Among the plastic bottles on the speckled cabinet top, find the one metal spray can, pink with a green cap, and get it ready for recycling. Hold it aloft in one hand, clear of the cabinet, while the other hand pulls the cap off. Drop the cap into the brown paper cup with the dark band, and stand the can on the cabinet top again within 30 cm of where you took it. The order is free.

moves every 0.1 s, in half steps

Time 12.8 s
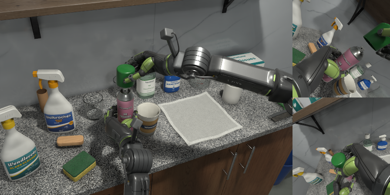C538 R491615423417556490489501599049t516516624i520580625m503580625r487575621l473574609e606603383 L488651423528516595596502472049t516485624i522421625m504421625r487420621l473424609e501692310

hold
hold
R519506514t502547482i500471493r501494499 L494500508
R535518533501500498500 L487508518
R546532549 L483520523502500501500
R551542555501498498500 L483528523
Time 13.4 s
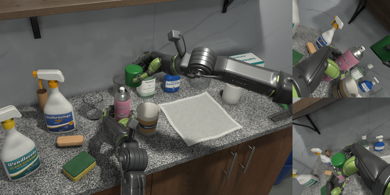C538 R498620432418556490489501599049t516515624i521579625m503580625r488575621l473574609e611606385 L485655427528515595596502472049t516485624i522421625m504421625r487420621l473424609e500692311

R554556555501498496500 L485536517503500500500
R550568550 L490538510
R542578541501500498500 L495538504t502452481m501517495
R533582532502500497500 L499534502e504504491
R522578521502498497500 L500528500503500500500
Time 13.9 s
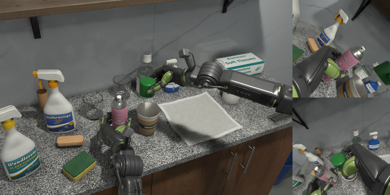C538 R509641444420559490488500599049t516515624i521579625m503580625r488575621l473574609e618617388 L483665430528514595596502472049t516485624i522422625m505421625r487420621l473424609e502693309

R515572513 L501524498
R511564506501500498500 L502520497500500500500
R507552500 L504514498
R504538498 L503508500
R502526497 L501506498
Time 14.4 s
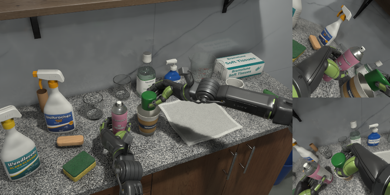C538 R510656446421560490487500599049t516515624i521579625m503580625r488575621l473574609e619626388 L482671430528513595596502472049t515485624i522422625m505421625r487420621l473424609e504694307

R502512497
R502502497t501547482m502483496
hold
hold
Rt501526494i499485498m500491498r500497500 L504500498t500474494i499514498m500509498r500504500l501501500
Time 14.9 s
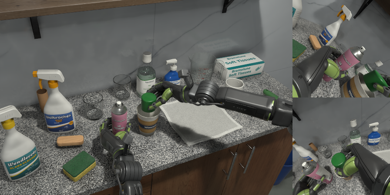C538 R510657446421560490487500599049t514515624i522579625m505580626r488576621l473574609e618627388 L482671430528513595596502472049t516485624i522421625m505421625r487420621l473424609e504694307

Rt501500500i499500500m499500500r500499500 Lt499500500i500501500m500501500r500501500l499500500
Rt501498500i500502500m499502500r500502500l500502500 Lt500502500i500498500m500498500r500498500l500498500
Rt501497500i500504500m499504500r500504500l500505500 Lt500503500i500496500m500496500r500495500l500496500
Rt501489499i500510500m500510500r500510500l500513500 L501498498t500510499i500489500m500489500r500489500l500488500
Rt501484499i500517500m500515500r500514500l500515500 Lt499515499i500484500m500485500r500486500l500486499
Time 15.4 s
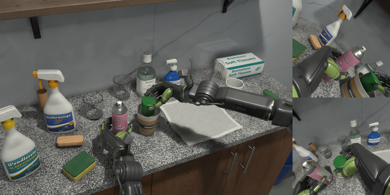C538 R510657446421560490487500599065t515507624i521587626m504587626r487583622l473583609e618627388 L482671430528513595596502472065t516493624i522414626m505413626r487413622l472416610e504694307

Rt500489500i500510500m500509500 Lt499510500i500490500m500491500r500493500
Rt500497500i500501499m500501499 Lt499503501i500498500m499498500
R513490500t499502501i500496500l500503499 L498494486t500504501i499497500m499496500r500495500l500493497
R529474501t500503500 L493490462t500503500l500493497
R546454502m500499500 L485484439
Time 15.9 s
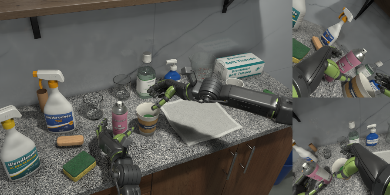C538 R514654446421560490487500599075t515501624i521592626m504592625r488591622l472593608e621626389 L481670425528513595596502472085t515503625i521403626m504403626r487403622l473403606e503695304

R558440503 L479476420l500499500e462500434
R562436504 L477468416l500500501e456494428
R562438504 L478464422l499500500e460490436
R556446504 L483464433l500499500e465488447
R546456504 L486466445e468486456
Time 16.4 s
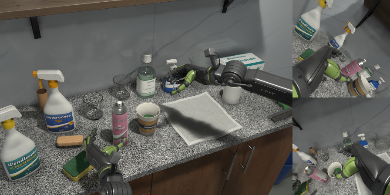C538 R529639448421560490488500599074t515502624i521592626m504591625r488591622l472593608e636619389 L475662405528513595596502472086t515504624i521403626m504403626r487402622l472403606e493693286

R533468502 L490474463
R516484499 L497486483
hold
hold
hold
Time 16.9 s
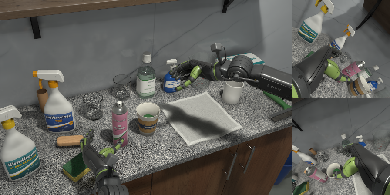C538 R532636448421560490487500599074t515502624i521592626m504591625r488591622l472593608e639617389 L474660402528513595596502471086t515504624i521403626m504403626r487402622l472402605e490692282

L501498498
hold
R502498497
hold
hold
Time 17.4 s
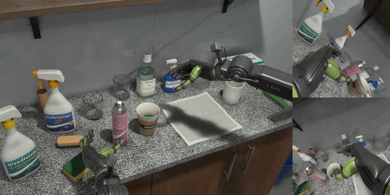C538 R532636448421560490487500599074t515502624i521592626m504591625r488591622l472593608e639617389 L474660402528513595596502471086t515504624i521403626m504403626r487402622l472402605e490692282

hold
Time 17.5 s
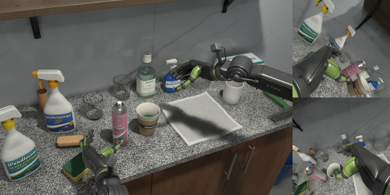C538 R532636448421560490487500599074t515502624i521592626m504591625r488591622l472593608e639617389 L474660402528513595596502471086t515504624i521403626m504403626r487402622l472402605e490692282

R502498497
done
